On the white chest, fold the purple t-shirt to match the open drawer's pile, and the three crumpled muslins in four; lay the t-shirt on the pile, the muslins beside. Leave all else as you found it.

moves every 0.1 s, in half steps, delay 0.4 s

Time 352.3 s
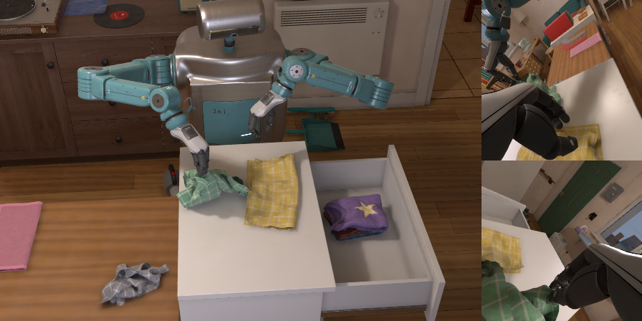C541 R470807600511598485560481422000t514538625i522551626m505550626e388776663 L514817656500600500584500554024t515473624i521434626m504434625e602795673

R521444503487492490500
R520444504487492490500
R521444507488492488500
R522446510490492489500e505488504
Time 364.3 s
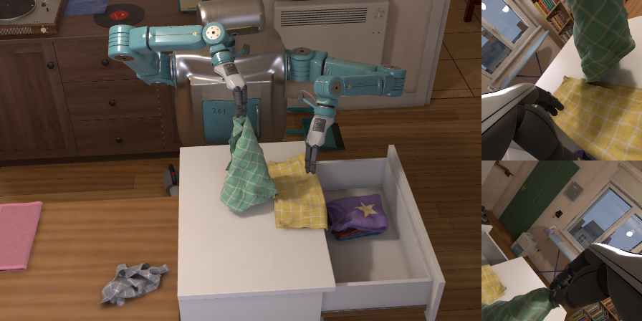C541 R498774621509595471527470409000t514538625i522551626m505550626e415747672 L552826633500600499531500595085t515503625i521403626m504403625e618799696

R492512534511526500500 L497484536510530493500
R491512535513526501500 L498484534509532495500
R492512534513526501500 L498486534509532495500
R492512532511526500500 L496488533510530493500
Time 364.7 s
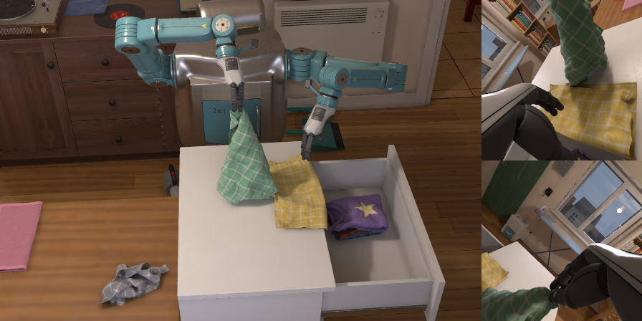C541 R496775629503598478509478403000t514538625i522551626m505550626e420744675 L552822641504600504552495585085t515503625i521403626m504403625e619798699

R493512525509520500500 L497492527507524494500
R494510519506514501500 L498496519506518496500
R498506510504508500500
hold
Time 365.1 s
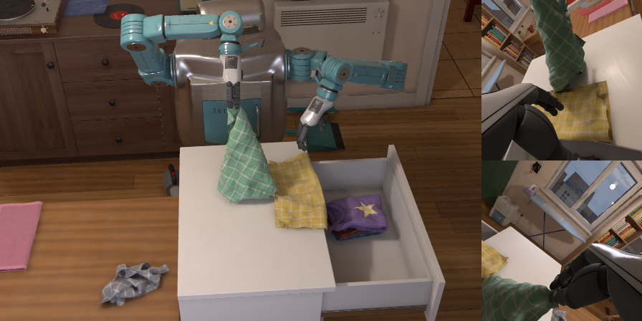C541 R494777636500599485492485401000t514538625i522551626m505550626e424742676 L552819648509599508568488573085t515503625i521403626m504403625e619797699

R500500500502500501500 L500500500500500500500
hold
hold
hold
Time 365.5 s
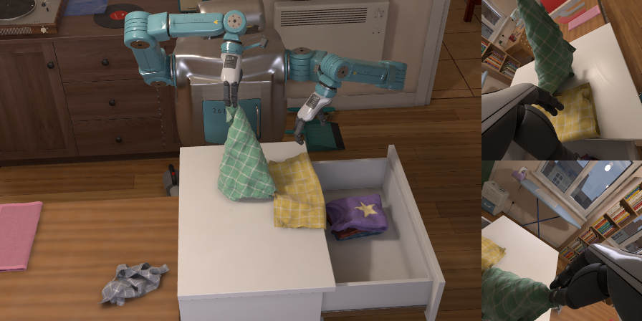C541 R492780641498600491478491403000t514538625i522551626m505550626e426741677 L552817653514598511578482560085t515503625i521403626m504403625e618796697

hold
hold
hold
R502500501500502500500 L491500500501494498500t500496500i500504500m500506500
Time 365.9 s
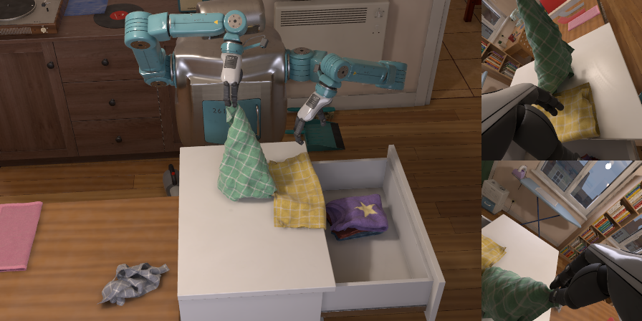C541 R492780641498600492478492403000t514538625i522551626m505550626e426741677 L552817653514598511578482560085t515503625i521403626m504403625e618796697

R504500500 L481500498503486497500t500490500i500510500m500511500
R504500500500504500500 L470500498506478496500t500489500i500511500m500512500
R504500500500506500500 L464500497509472495500t500490500i500510500m500512500e478478462
R506498501500506500500 L461500498510468493500t500490500i500510500m500512500
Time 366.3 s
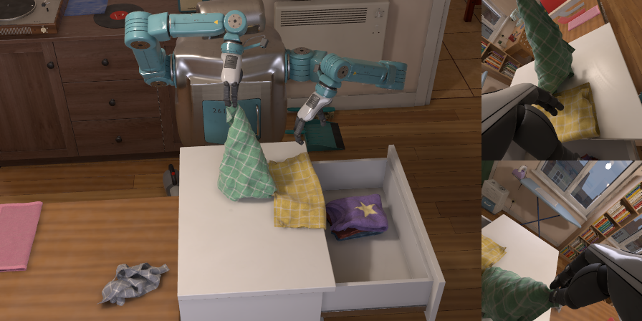C541 R492780641498600492479491403000t514538625i522551626m505550626e426741677 L552817653514598511578482560085t515503625i521403626m504403625e618796697

R508498501500506500500 L461500498508468492500t500491500i500511500m500512500
R509500500500506500500 L463502499508468492500t500491500i500511500m500512500
R507500499498506499500 L465502500509470495500t500491500i500511500m500505500
R506500501498506499500 L466500498509470495500t500490500i500507500m500505500
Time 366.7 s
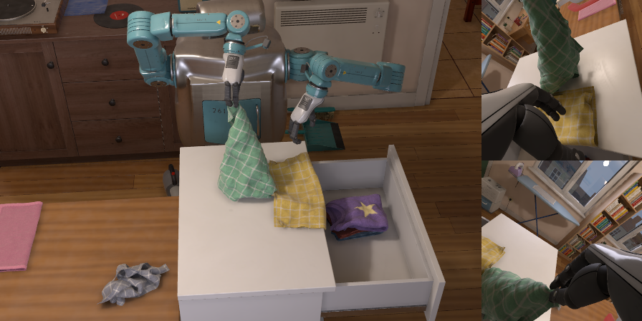C541 R493780641497600492476492403000t514538625i522551626m505550626e428741678 L546817653515597517568478570062t515492625i521415626m505416625e615793691

R506498501500506500500 L468500499509468495500t500499499i500503499
R506498501500506500500 L470500500509468495500t501496499i500505499m500504500
R506500501500506500500 L471500500506468496500t500497500i500501500m500501500
R506500501500506500500 L473502501503468499500t500496500i500502500
